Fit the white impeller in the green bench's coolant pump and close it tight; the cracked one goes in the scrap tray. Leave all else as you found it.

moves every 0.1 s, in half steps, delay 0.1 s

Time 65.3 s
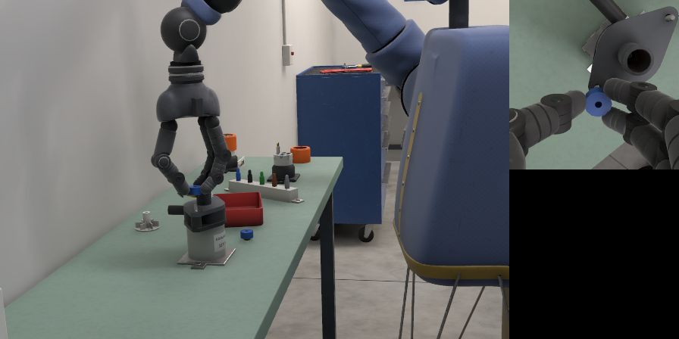C512 R473565562500600500589500546014t500482676i515518677m485519678e514436661

R460508469500528500500
R449526462500534500500
R447540460500534500500i500494498m500492497
R451548463500534500500e464550451
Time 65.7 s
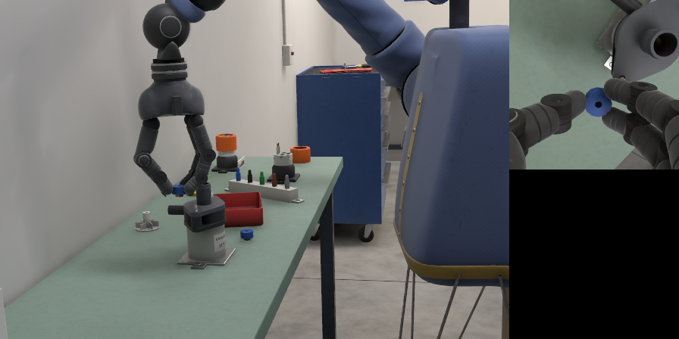C512 R465566557500600500596500529014t500482676i515518677m485519678e510441655

R458560466500530502500t500510497i500493498m500491497e462554457
R465574472500526502500t500511496i500492498m500490497e457562464
R472586479500520502500t500512495i500492497m500489496
R481592486500514502500
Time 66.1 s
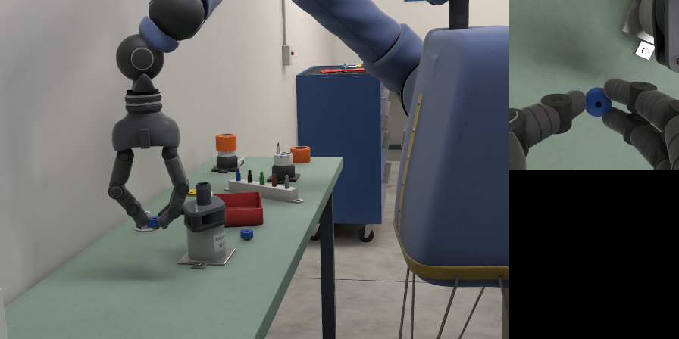C512 R455579550501600500600499508014t500482676i515518677m485519678e502452646

R490582492500508502500
R497564497
R500538500
R504520499t500510496m500490497
